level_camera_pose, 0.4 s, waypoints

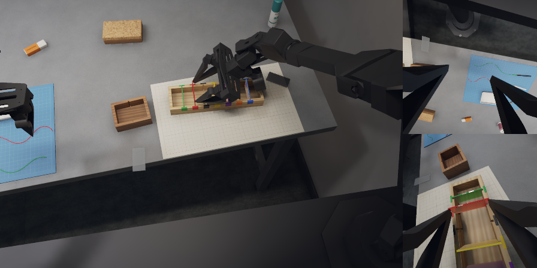R -6 718 464, -70 71 -11, -11 5 99, 59. L -346 557 270, 4 100 -4, -99 3 -13, 66. Camera 767, 0 90 43, 100 0 0
R499679366430571489489505599059 L413639318504600496401503487066

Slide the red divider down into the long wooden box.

R499680365430571493490500599055
